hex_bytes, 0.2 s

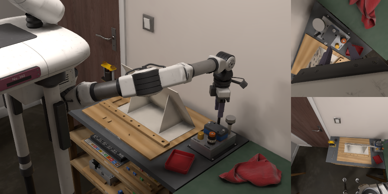R 308 806 1294, 1 100 0, 3 0 -100, 49. Base. Camera 1018, 0 50 87, 100 0 0

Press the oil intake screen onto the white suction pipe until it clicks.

67594B7A48008008008D7800800800
